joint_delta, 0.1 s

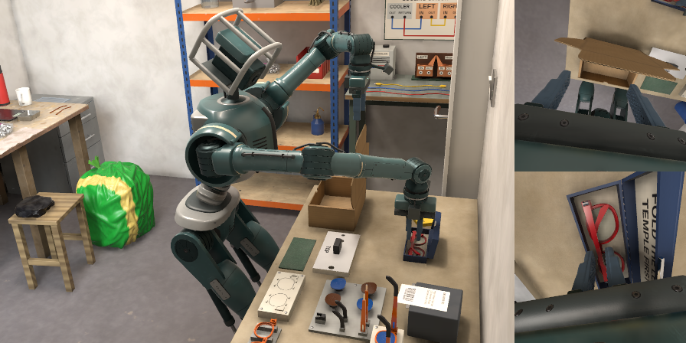R joints 97 10 -117 53 -68 74 -52, 599 -100 41, 1 1 -100, 100 0 1, 16. L joints 134 31 -102 94 128 -99 63, 402 117 336, 0 0 -100, 0 -100 0, 84. Torso joints 323. Base. Camera 679 -1610 940, -31 85 -42, 95 32 -6

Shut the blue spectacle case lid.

R531491520466513546479540 B500500500
